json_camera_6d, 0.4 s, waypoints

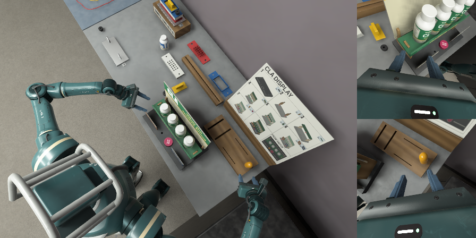R 326 283 986, 10 -32 94, 98 17 -4, 54. L -171 -78 1091, 72 34 61, -20 94 -28, 56. Base. Camera 2005, -1 -28 -96
{"right": {"position": [0.326, 0.283, 0.986], "rotation": [0.148, -0.931, -0.333, 0.984, 0.172, -0.044], "gripper": 0.054}, "left": {"position": [-0.171, -0.078, 1.091], "rotation": [0.666, -0.081, -0.742, -0.200, 0.938, -0.282], "gripper": 0.056}, "base": [0.000, 0.000, 0.000]}

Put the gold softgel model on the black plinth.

{"right": {"position": [0.358, 0.254, 1.009], "rotation": [0.234, -0.924, -0.303, 0.960, 0.269, -0.080], "gripper": 0.054}, "left": {"position": [-0.201, -0.139, 1.128], "rotation": [0.629, -0.043, -0.776, -0.278, 0.920, -0.276], "gripper": 0.056}, "base": [0.000, 0.000, 0.000]}
